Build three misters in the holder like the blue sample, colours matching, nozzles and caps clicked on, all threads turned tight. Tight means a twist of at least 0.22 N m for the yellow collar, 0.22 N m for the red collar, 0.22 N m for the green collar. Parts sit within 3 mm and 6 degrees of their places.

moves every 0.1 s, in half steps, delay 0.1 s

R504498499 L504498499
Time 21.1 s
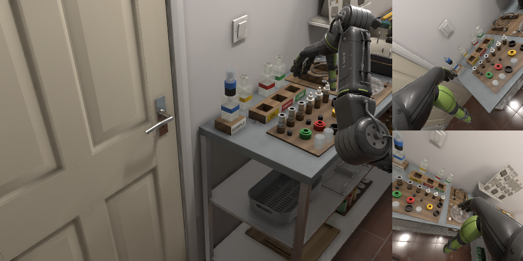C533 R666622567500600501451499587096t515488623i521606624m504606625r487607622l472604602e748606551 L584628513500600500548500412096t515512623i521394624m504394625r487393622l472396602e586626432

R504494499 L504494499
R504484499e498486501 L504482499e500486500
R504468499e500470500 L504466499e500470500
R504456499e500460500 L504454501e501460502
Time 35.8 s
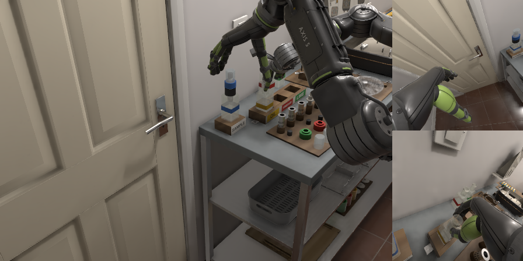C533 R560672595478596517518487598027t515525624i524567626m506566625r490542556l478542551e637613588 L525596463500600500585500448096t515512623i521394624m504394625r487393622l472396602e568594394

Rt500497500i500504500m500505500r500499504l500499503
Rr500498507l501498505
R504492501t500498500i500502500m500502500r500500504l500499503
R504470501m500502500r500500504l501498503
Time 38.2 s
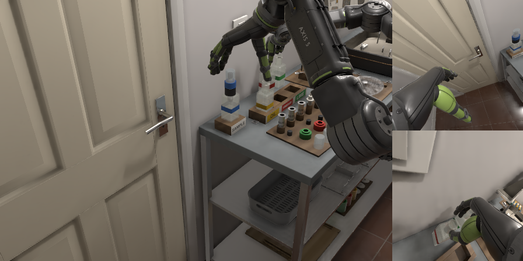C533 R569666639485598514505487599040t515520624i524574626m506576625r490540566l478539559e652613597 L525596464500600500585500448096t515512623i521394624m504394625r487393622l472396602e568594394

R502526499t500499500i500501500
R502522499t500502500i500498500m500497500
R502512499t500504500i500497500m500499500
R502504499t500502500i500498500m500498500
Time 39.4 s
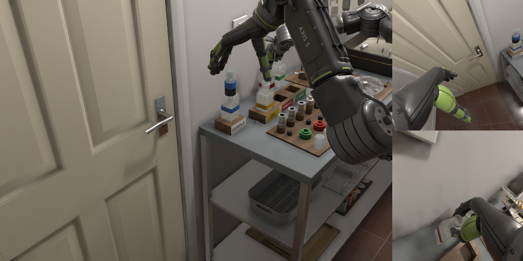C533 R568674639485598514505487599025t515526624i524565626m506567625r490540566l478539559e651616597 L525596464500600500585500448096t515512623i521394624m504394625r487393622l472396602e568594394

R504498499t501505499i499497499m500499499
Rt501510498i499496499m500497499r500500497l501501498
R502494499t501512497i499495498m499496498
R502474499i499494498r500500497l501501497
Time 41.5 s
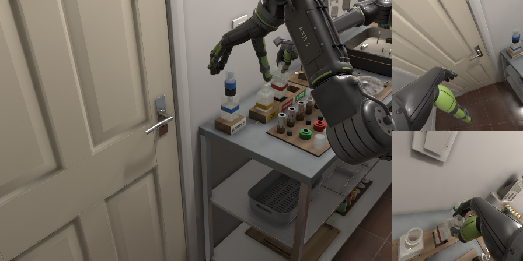C533 R577662611482596523491475596023t515527624i524564625m506566625r490543556l478542551e660606600 L525596464500600500585500448096t515512623i521394624m504394625r487393622l472396602e568594394

R497510499
R501506497
R503502495500500500500
R504500492497500499500
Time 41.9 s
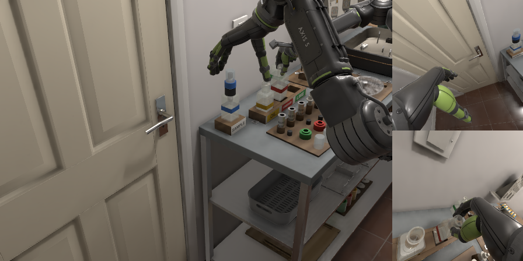C533 R577664610487596523493476597023t515527624i524564625m506566625r490543556l478542551e657607599 L525596464500600500585500448096t515512623i521394624m504394625r487393622l472396602e568594394

R504500499492500501500
R502500512488500502500
R502502518487500500500
R502504518489500499500
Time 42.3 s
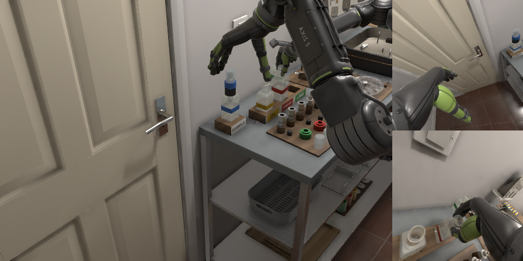C533 R577664610487598518493481598023t515527624i524564625m506566625r490543556l478542551e658607599 L525596464500600500585500448096t515512623i521394624m504394625r487393622l472396602e568594394

R503510514492500501500
R503516508494500500500
R503522503
R503522501
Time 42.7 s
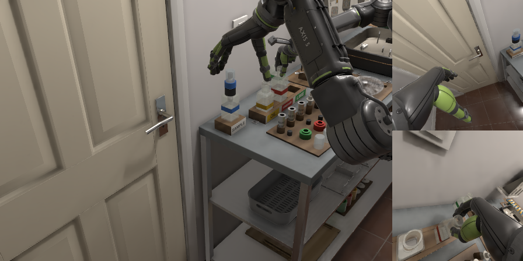C533 R577667613488599511493488599023t515527624i524564625m506566625r490543556l478542551e659609600 L525596464500600500585500448096t515512623i521394624m504394625r487393622l472396602e568594394

R502518499
R502512499
hold
hold
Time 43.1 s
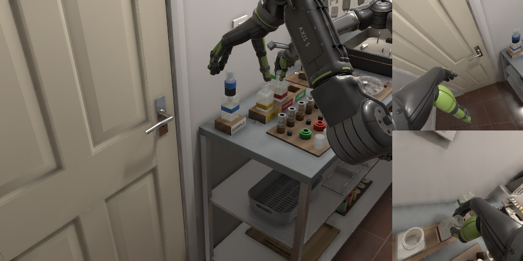C533 R576672613488599511493488599023t515527624i524564625m506566625r490543556l478542551e659611600 L525596464500600500585500448096t515512623i521394624m504394625r487393622l472396602e568594394

hold
Rt500506499i500497499m500497499
Rt499500500i500499500m500499500
Rt500498500i500502500m500502500
Rt500496500i500505500m500505500
Rt500495500i500508500m500507500r500499502l500499501
Rr500496504l501497503
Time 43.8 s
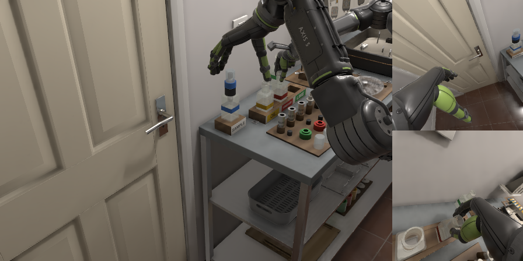C533 R577672613488599511493488599028t515525624i524566625m506568625r490543556l478542551e659611600 L525596464500600500585500448096t515512623i521394624m504394625r487393622l472396602e568594394

Rr500499505l501498505
Rr500499503
R502484499t501498500i500502500m500502500r500501505
R502456499l500501503
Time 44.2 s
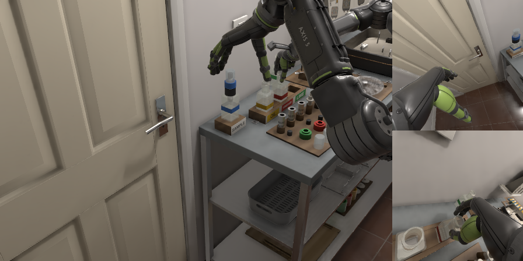C533 R577672613488599511493488599038t514521624i524573625m506573625r490541560l479539555e659611600 L525596464500600500585500448096t515512623i521394624m504394625r487393622l472396602e568594394

R504436511501502502500t500497500i500502500m500503500
R509432533501506504500t500498500r500500502l500500502
R514448561502512506500i500501500l500500501
R515478588503516508500r500499501l500500501
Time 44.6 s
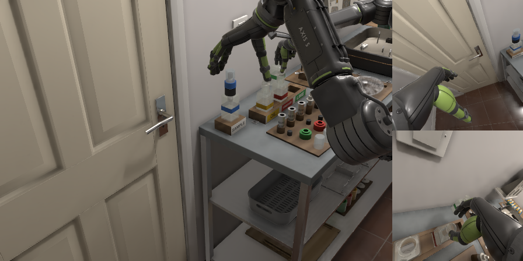C533 R577660617487598512495488599043t515518624i524575625m506576625r490541564l478540558e661607600 L525596464500600500585500448096t515512623i521394624m504394625r487393622l472396602e568594394

R516502604503518509500r500499501l501500501
R519512607503520509500
R521514605503520509500
R520516603503518509500
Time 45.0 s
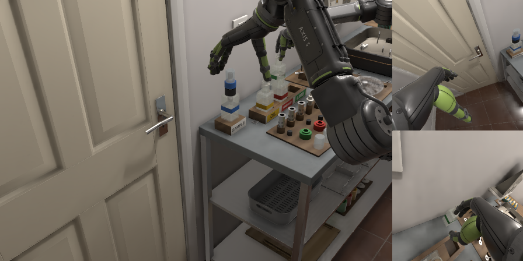C533 R580659638483597515509486599043t515518624i524576625m506576625r490540566l479540559e664609602 L525596464500600500585500448096t515512623i521394624m504394625r487393622l472396602e568594394

R517516589503516509500
R512516566504512507500
R506512538504508505500
R503504514
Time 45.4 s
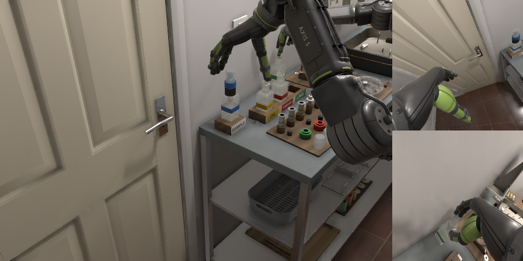C533 R583663658479596519522486597043t515518624i524576625m506576625r490540566l479540559e662613602 L526596464500600500585500448096t515512623i521394624m504394625r487393622l472396602e568594394

R503500501
hold
hold
hold
